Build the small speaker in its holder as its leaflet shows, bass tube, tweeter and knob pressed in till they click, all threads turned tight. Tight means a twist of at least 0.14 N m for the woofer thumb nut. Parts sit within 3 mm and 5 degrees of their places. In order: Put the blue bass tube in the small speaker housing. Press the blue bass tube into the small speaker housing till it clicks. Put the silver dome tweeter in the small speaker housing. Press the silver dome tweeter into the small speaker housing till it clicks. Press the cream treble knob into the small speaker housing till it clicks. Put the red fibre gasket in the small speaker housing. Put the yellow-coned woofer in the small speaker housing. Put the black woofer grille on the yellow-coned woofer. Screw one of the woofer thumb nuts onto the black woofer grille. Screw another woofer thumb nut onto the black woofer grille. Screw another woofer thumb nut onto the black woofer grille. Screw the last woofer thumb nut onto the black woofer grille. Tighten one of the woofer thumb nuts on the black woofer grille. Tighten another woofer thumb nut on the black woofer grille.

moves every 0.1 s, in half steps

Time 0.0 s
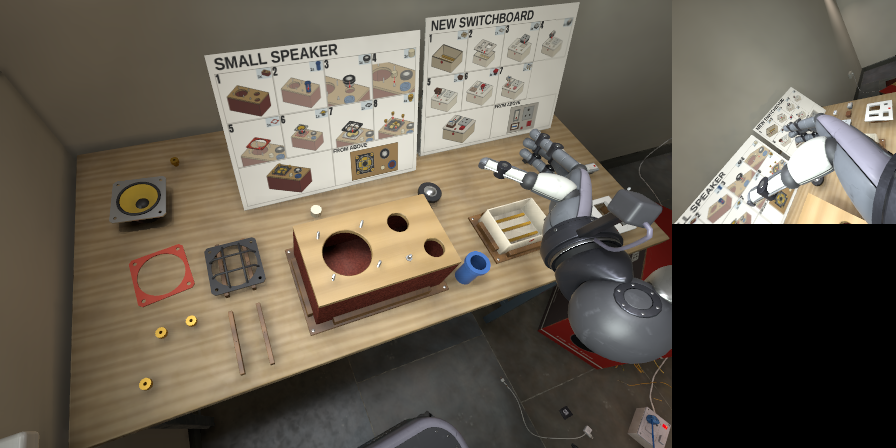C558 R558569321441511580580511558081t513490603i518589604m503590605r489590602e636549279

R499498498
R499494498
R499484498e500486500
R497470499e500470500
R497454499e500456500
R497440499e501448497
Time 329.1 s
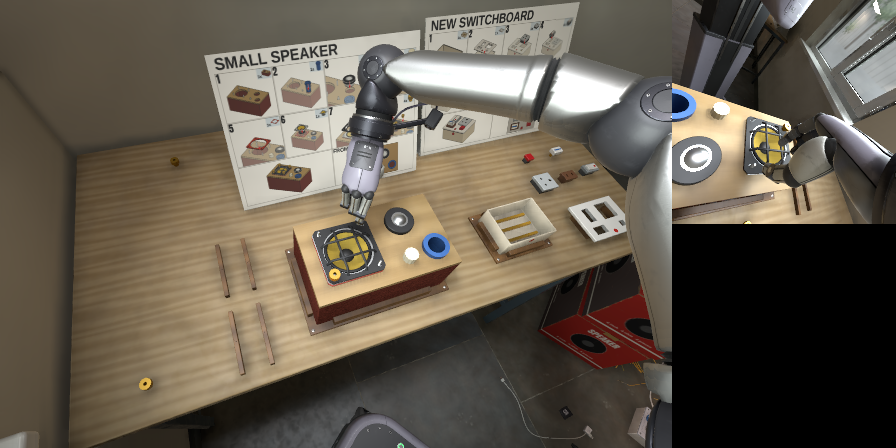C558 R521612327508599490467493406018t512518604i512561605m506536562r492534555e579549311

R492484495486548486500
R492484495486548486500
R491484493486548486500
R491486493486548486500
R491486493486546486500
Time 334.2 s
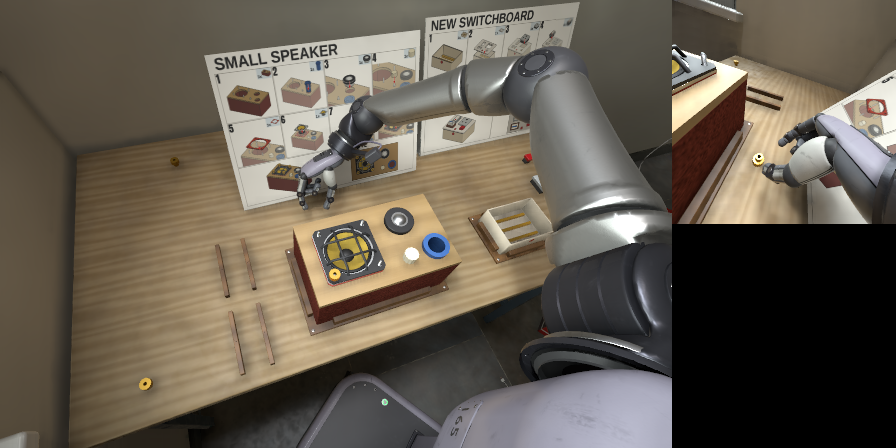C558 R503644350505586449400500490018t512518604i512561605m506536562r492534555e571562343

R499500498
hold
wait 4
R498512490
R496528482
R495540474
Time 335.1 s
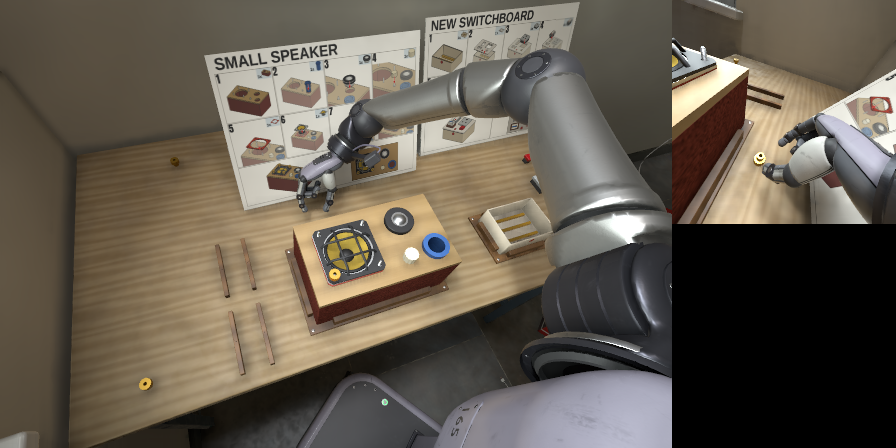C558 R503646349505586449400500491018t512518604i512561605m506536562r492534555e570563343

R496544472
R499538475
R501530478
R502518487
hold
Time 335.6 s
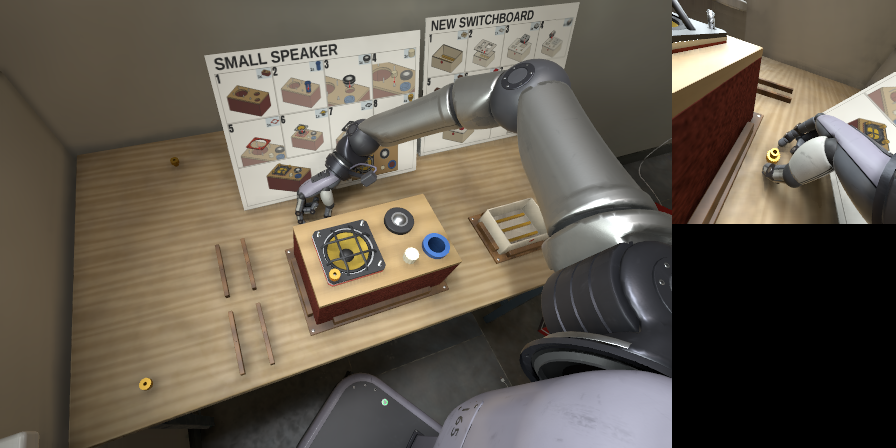C558 R503654344505586449400500491018t512518604i512561605m506536562r492534555e569567343

hold
hold
hold
R499498496
R499500496
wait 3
Rt500505500i500495500
hold
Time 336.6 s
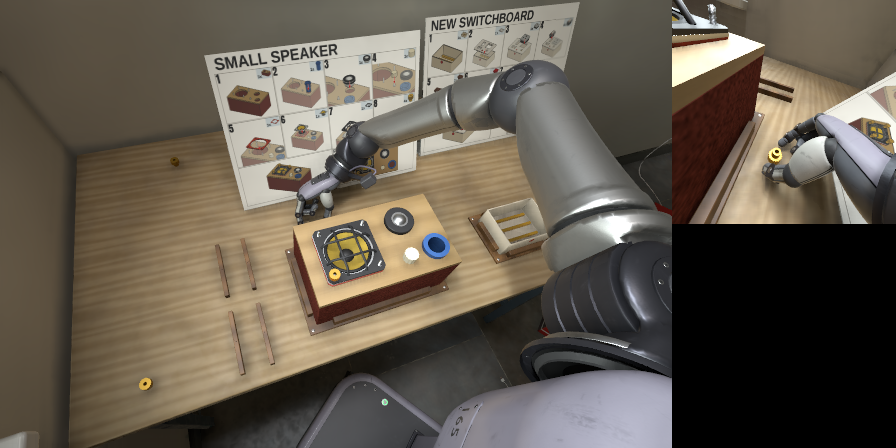C558 R502654344505586449400500491017t513519605i512560605m506536562r492534555e569567343

Rt500505500i500495500
Rt499505500i500495500
Ri500495500
Rt500502499i501497499
Rt500507498i501493498m500500499r500500499
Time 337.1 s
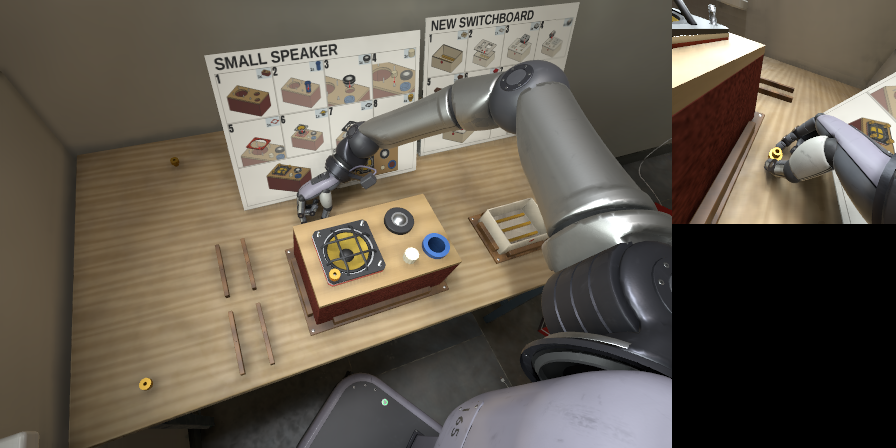C558 R502654344505586449400500491008t513524605i513553605m506536562r492534555e569567343

Rm500500497r500500497
hold
R499498498m500500497
Rm500500497r500500498
Rr500500498
hold
Rm500500498r500501498
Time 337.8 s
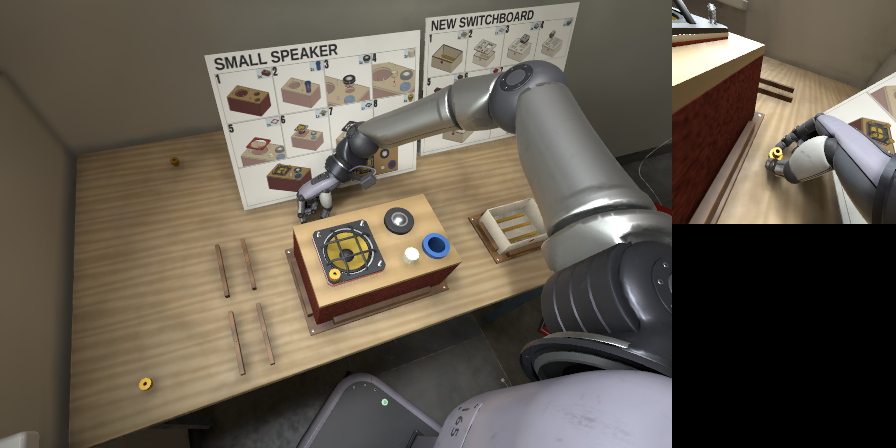C558 R502654344505586449400500491006t513525604i513552605m506537557r492534550e569567343

hold
Re508508499
Re515514499
Re525522497
Re523526498
R500488500
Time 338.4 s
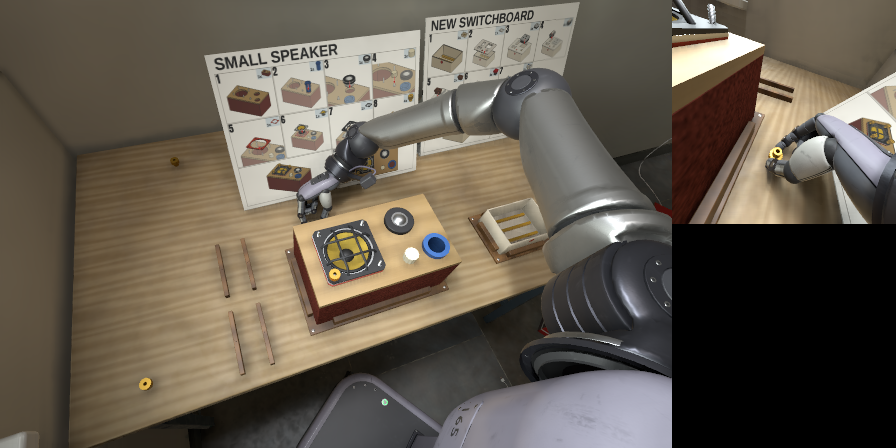C558 R502654344505586449400500490006t513526604i513552605m506537555r492535549e571570343

R500472500
R499444498
R499414498
R501388496508500499500
R500368494519502499500t501507498i501493498m500501499r500501499e572450487
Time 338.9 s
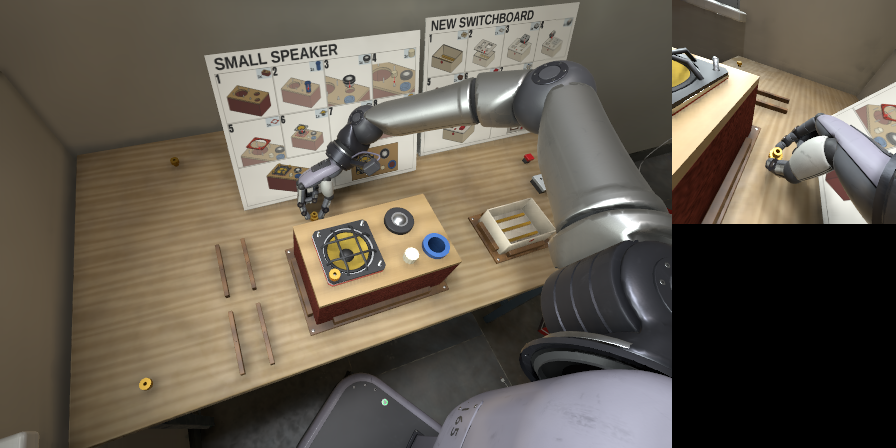C558 R502642344505586450400500491006t513526604i513552605m506537555r492535549e578565342

R487364483532504499500t501508498i501492498
R469368467540506498500t502510497i502491497m500501498r500501498
R440394445546508498500t502511497i502489497
R414424427548510497500t502512497i502488496
R394456415551510499500t501513496i501487495
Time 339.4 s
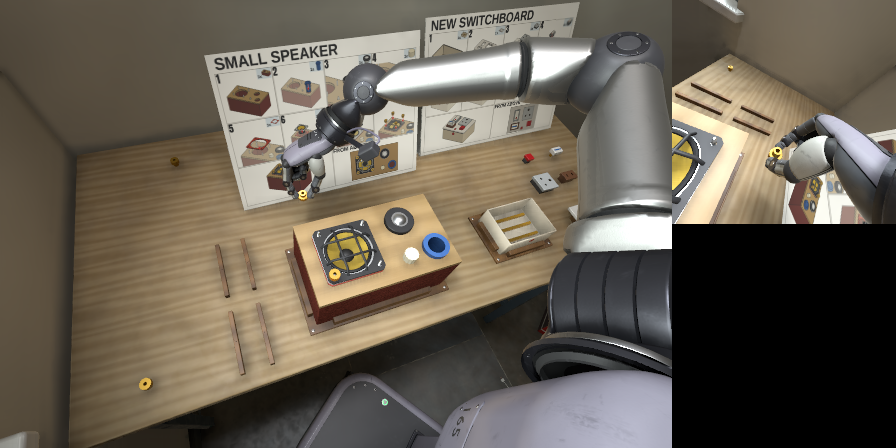C558 R495619338505597475400504495006t513526604i513551605m506538553r492536547e585553340

R385476408549508499500t501510497i501490496e365380481
R386490403549508499500i502491497e339382461
R385496401549506499500t501511497i502489497e327404446
R384500400549506499500t501513496i502488496e325434434
R382500398549508501500i502487495
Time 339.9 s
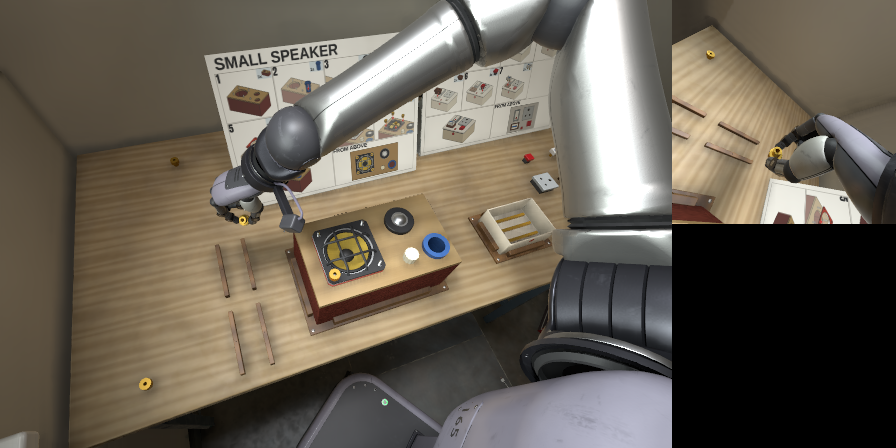C558 R472617320507599510400507502006t513526604i513551605m506538553r492536547e553531332

R380500399549508501500
R381502401550510503500
R383516402549508501500
R390536404549508501500
R411568420549508499500e367574374
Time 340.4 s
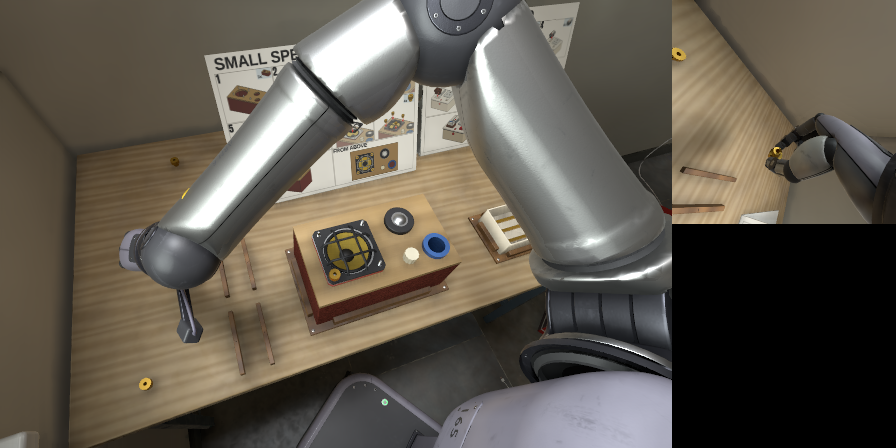C558 R448619302508590543401505510006t513526604i514551605m506538553r492536547e520531310

R438600442549508499500e387600384
R465624464547508500500e413626413
R484634480540506500500e438648448
R497622491530504500500e465642479
R504602499517502500500
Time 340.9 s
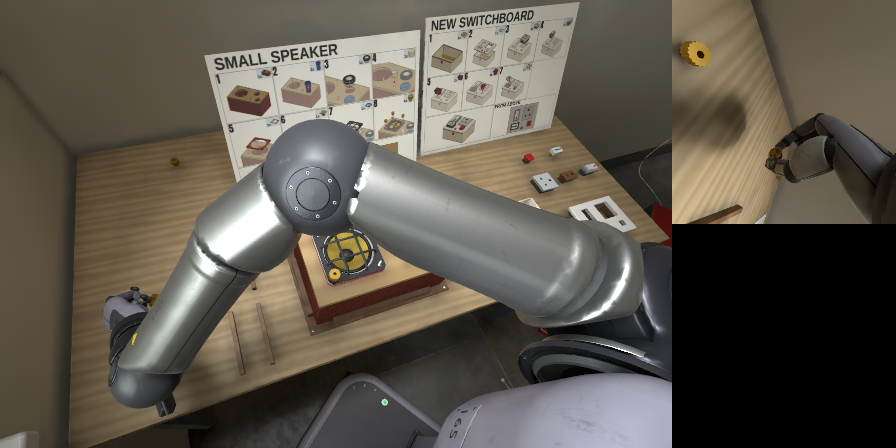C558 R439642295512573567401501516006t513526604i514551605m506538553r492536547e502556293

R505570502e496582506
Rt501510497i501491497
Rt501506499i500495499
Rt501505499
Rm500500501r500500501
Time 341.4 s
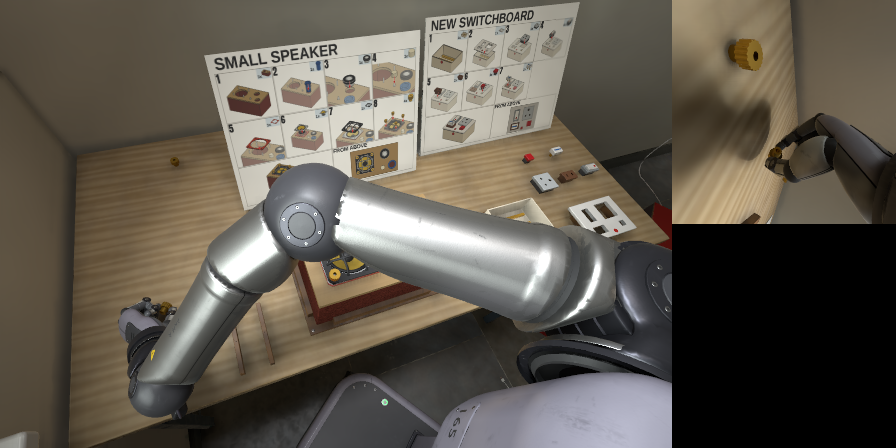C558 R440650295512571570401500516006t514526604i513552605m506538553r492536547e502566294

R502500499
Rt500505499
Ri501495499m500499501r500499501
R503500501t500504499
Ri501496499m499500501
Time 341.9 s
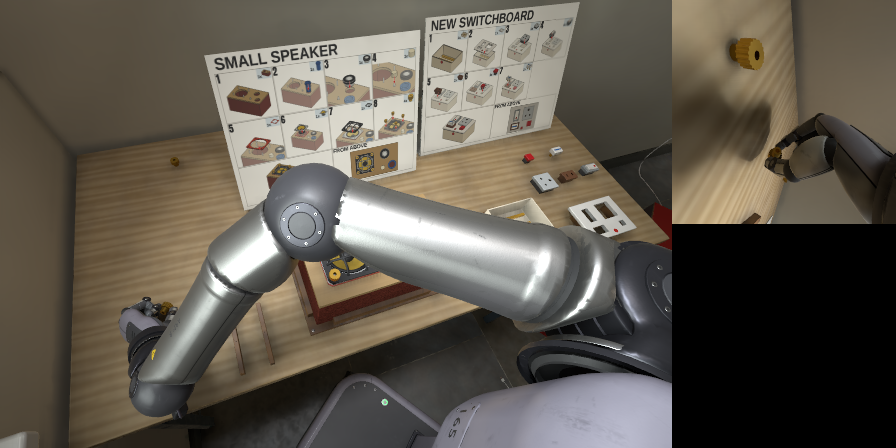C558 R440651295512571570401500516006t514526605i513552606m506537555r492535549e502566294

R503500501t499503499i500496499m499500502r500500501
Rt500503499
Rr500500501
hold
Rt500504499
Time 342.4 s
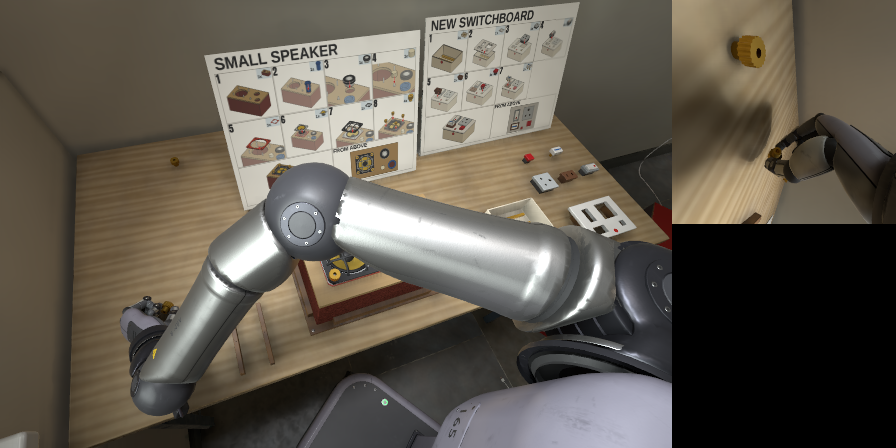C558 R440651295512571570401500516007t514525604i513552606m505537556r492535550e502566294

Rt500505499i501495498
Rt500506499i501494498
hold
hold
Rt501507498m500500499r500500499
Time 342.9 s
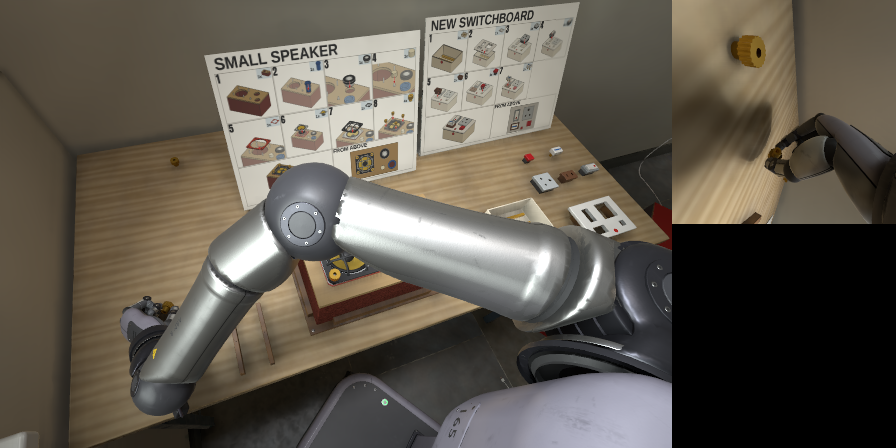C558 R440651295512571570401501516006t513525605i513552605m505537556r492535550e502566294

Ri501494498
hold
R501504497
R501506497
R501510497501502502500
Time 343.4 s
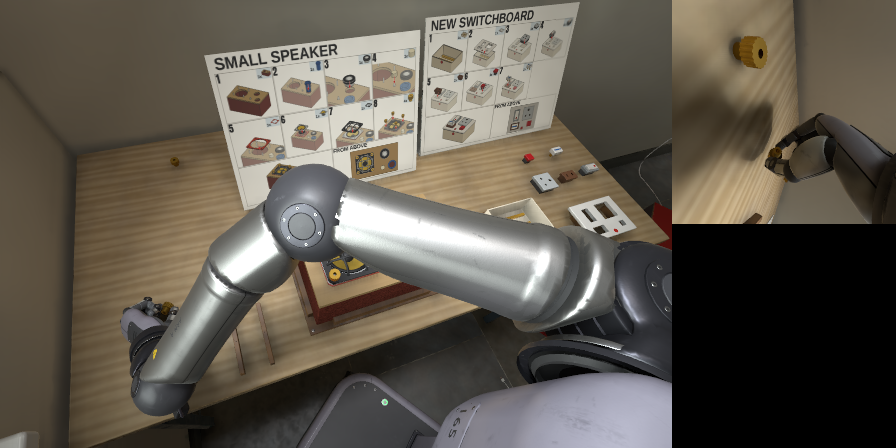C558 R440651295512571570401500516006t514526604i513552605m505537555r492535549e502566294

R502510499
R502512499
R501510497
R499506498
hold
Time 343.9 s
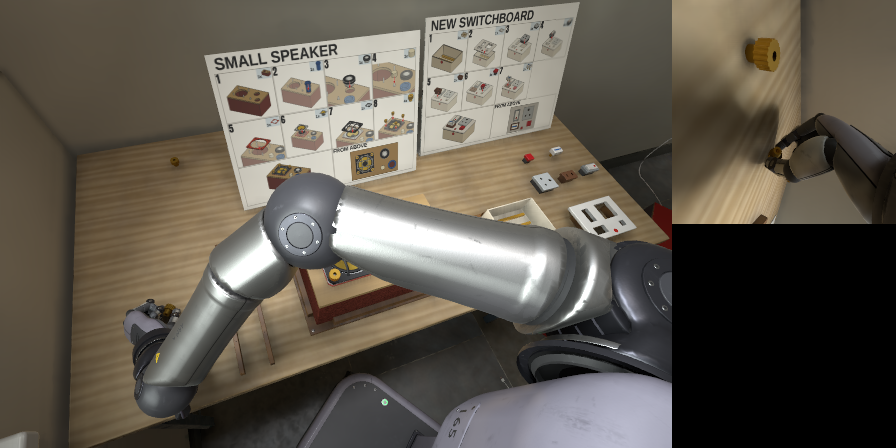C558 R440654295512571570401500517006t514526604i513552605m505537555r492535549e501568293

hold
hold
Rt500504499i501496499
Rt500501500i500499500
Rt500499500i500501500
Rt500498500i500502500
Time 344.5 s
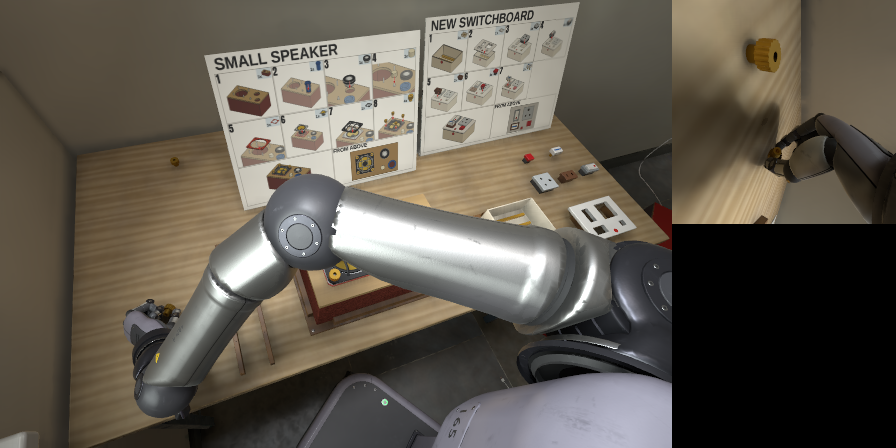C558 R440654295512571570401500517007t514525605i513553605m505537555r492535549e501569293

Rt500496500i500503500
Rt500495500i500505500m500500501r500500501
Rt500495500i500506500m500499503r500499503
Rt499496500i499504500m500498503r500499504
Ri499503500m500500505r500499504
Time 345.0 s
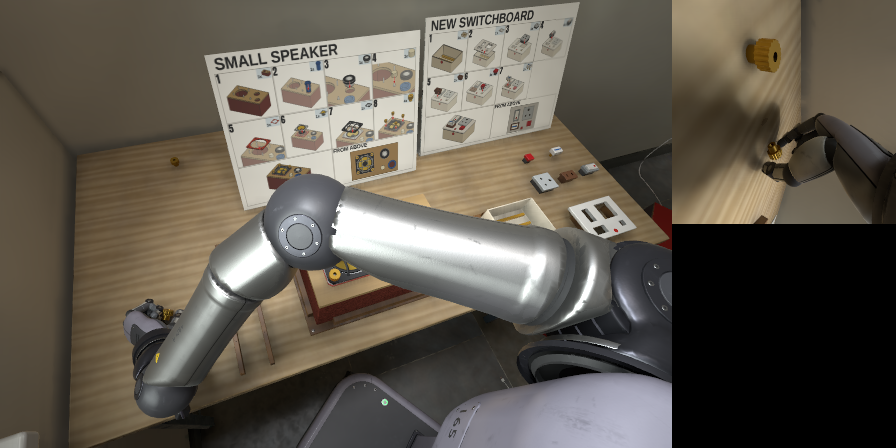C558 R440654295512571570401500517016t513519605i513559605m505536558r492534552e501569293

Rr500500503
Rm500501503r500500502
hold
Rr500500501
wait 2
R502488499494500500500
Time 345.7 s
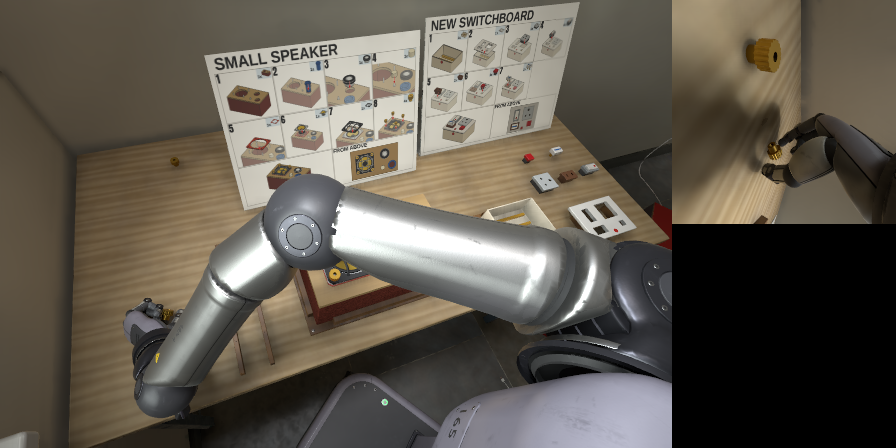C558 R440654295512571570401500517018t513518605i513561605m505536562r492534555e501569293

R503476501486500503500
R501472502474500505500
R501478504462500507500
R502482506456500508500
R503484508452500509500e538476574
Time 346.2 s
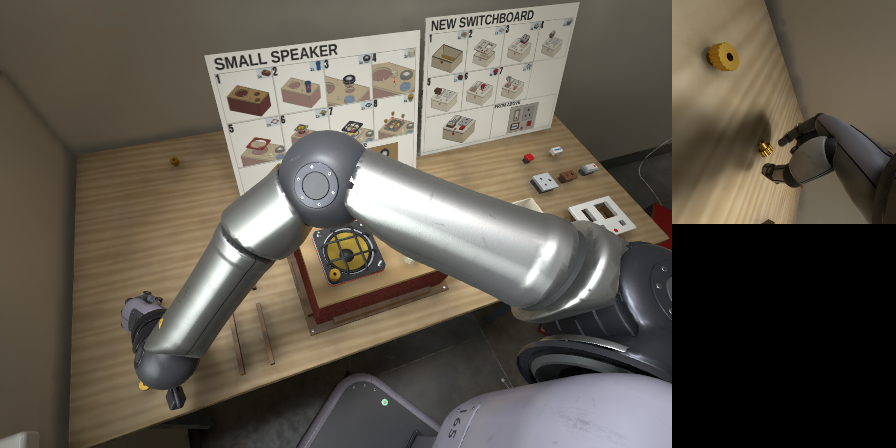C558 R440650295509584553401500517018t513518605i513561605m505536562r492534555e504563301

R503486508450500510500e543486576
R503488509450500510500
R504490511450500508500
R504490511450500508500
R505492513448500508500
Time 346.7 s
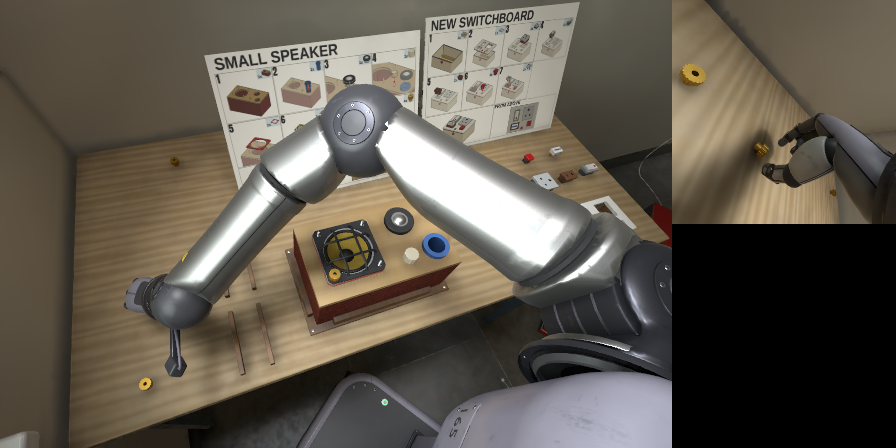C558 R440648296504598520401500517018t513518605i513561605m505536562r492534555e513560315

R505494513448500510500
R506498515450500510500
R506500515450500510500
R504500516450500510500
R503500514450500510500
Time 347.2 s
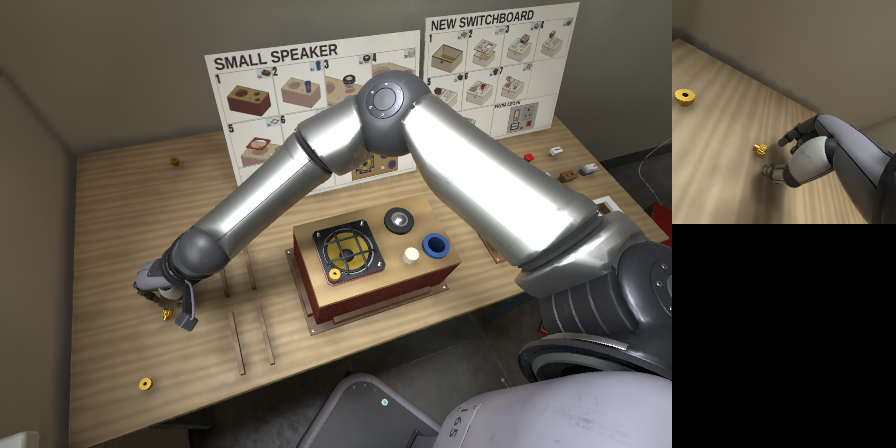C558 R441648299498599484401500517018t513518605i513561605m505536562r492534555e522563325

R505500513452500509500
R504500511456500508500e522516520
R500500511457502509500e545558530
R500502513455502510500
R503502514452500509500
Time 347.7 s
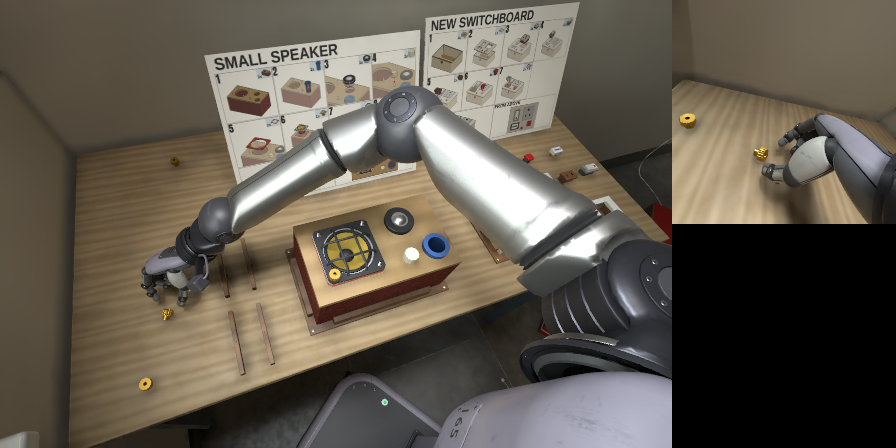C558 R441649300492588453402501517018t513518605i513561605m505536562r492534555e529571330

R506502517452500509500
R508502516457500509500
R507502512463500509500
R505500509473500508500
hold
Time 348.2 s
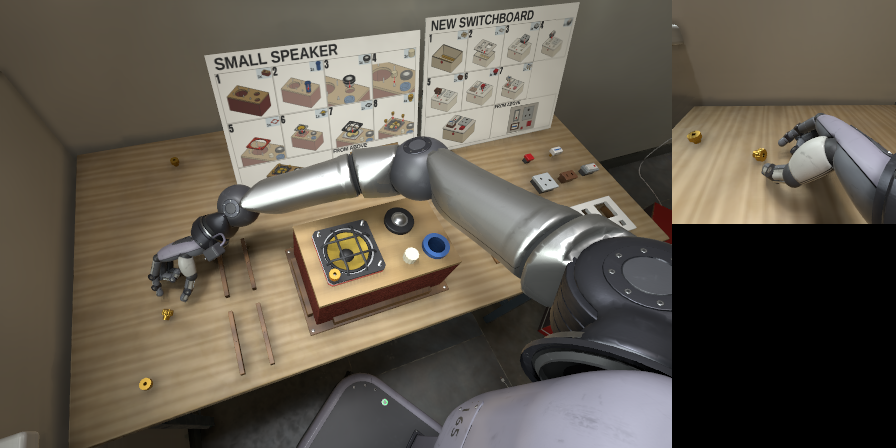C558 R442649302488572431402500517018t513518605i513561605m505536562r492534555e539591331

hold
hold
R499500496
hold
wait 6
R499496496
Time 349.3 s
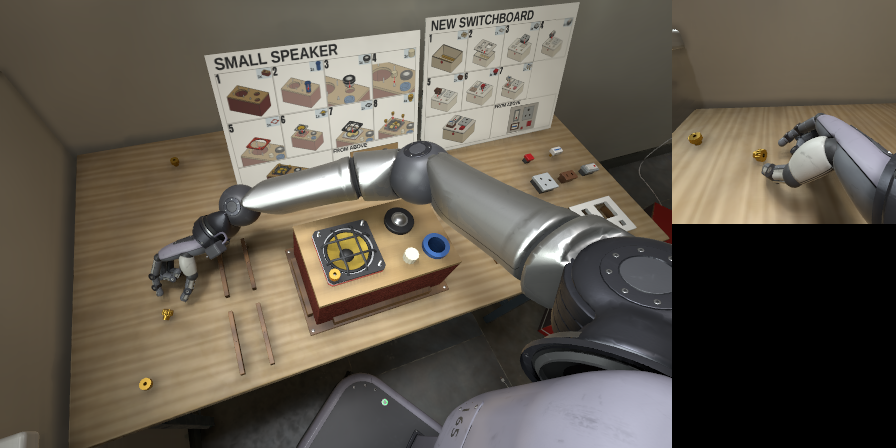C558 R442649302488571430401500517018t513518605i513561605m505536562r492534555e540592330

hold
hold
hold
hold
R501498496e491486505
Re488468509
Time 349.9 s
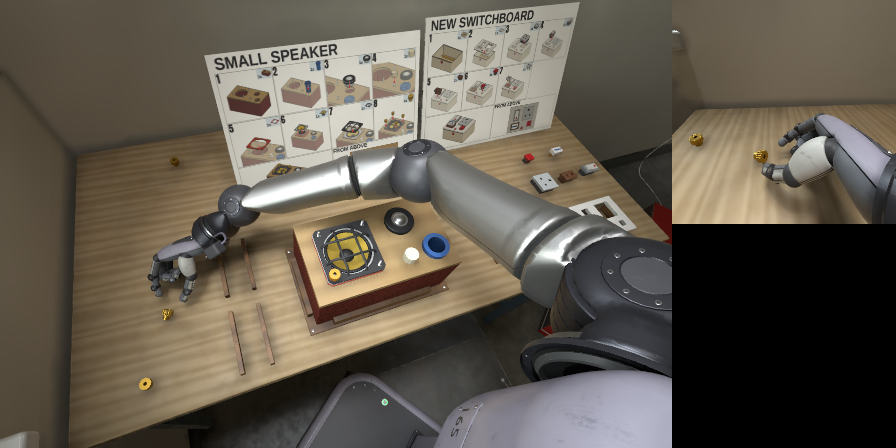C558 R442649302488571430401500517018t513518605i513561605m505536562r492534555e539592330

Re480454509
Re477454506
Re475456503
R500500500e477458500
Re473458497
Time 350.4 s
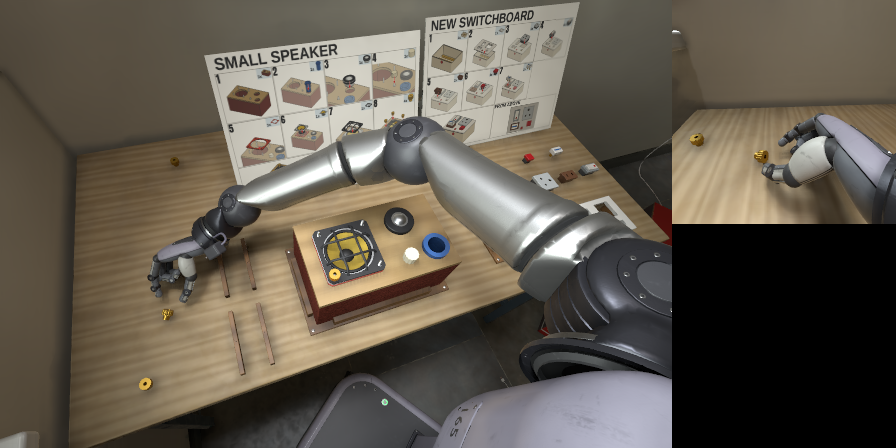C558 R442649301488571430401500517018t513518605i513561605m505536562r492534555e535583332

Re473462495
Re476462494
Re476464492
Re472462489
Re472464487
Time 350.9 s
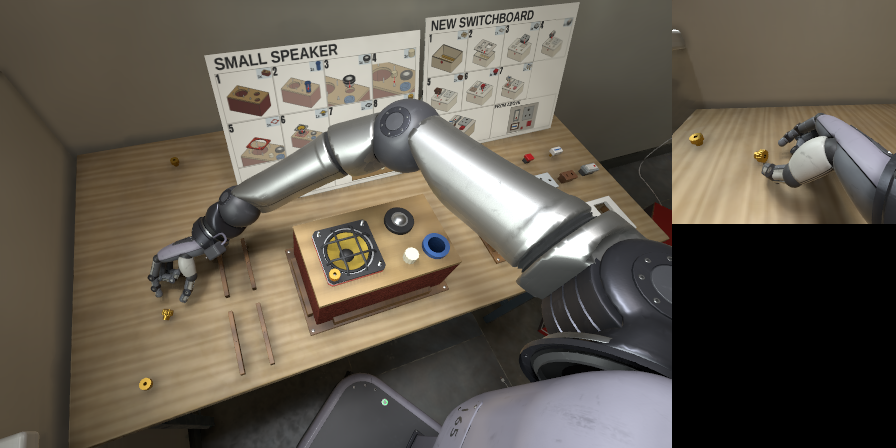C558 R442649302488571430401500517018t513518605i513561605m505536562r492534555e530575330

Re471466485
Re470464481
Re466466478
Re459462470
Re458462466
